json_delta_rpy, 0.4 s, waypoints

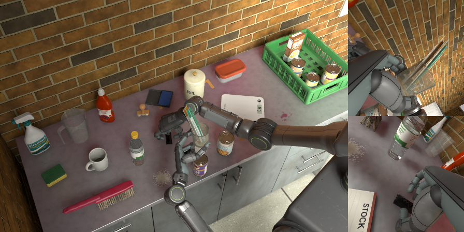R 806 -19 14, 2 1 -100, 61 79 2, 26, tips 20 25 128, 20 86 130, 7 52 88, -12 48 79, -26 47 71. L 588 3 260, -17 -95 26, -98 18 0, 58, tips 20 -22 148, 28 -103 151, 7 -93 150, -12 -51 67, -26 -50 60. Camera 52 666 1492, 45 -43 -79, -70 -72 -1

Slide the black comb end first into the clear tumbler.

{"right": {"position": {"x": -0.6, "y": -0.3, "z": -23.5}, "thumb": {"thumb_x": -0.2, "thumb_y": -0.9, "thumb_z": 0.0}, "index": {"index_x": 0.2, "index_y": 0.2, "index_z": 0.0}, "middle": {"middle_x": 0.0, "middle_y": 0.0, "middle_z": 0.6}, "ring": {"ring_x": 0.0, "ring_y": -0.2, "ring_z": 0.4}, "little": {"little_x": 0.3, "little_y": 0.5, "little_z": -0.3}}, "left": {"position": {"x": -0.4, "y": -0.1, "z": 0.4}, "grip": 0.38, "thumb": {"thumb_x": -2.1, "thumb_y": -23.0, "thumb_z": -5.0}, "index": {"index_x": 0.0, "index_y": 0.2, "index_z": 0.0}, "middle": {"middle_x": -0.2, "middle_y": 21.2, "middle_z": -6.1}, "ring": {"ring_x": -0.1, "ring_y": -0.3, "ring_z": -0.2}, "little": {"little_x": 0.5, "little_y": 0.0, "little_z": 0.0}}}
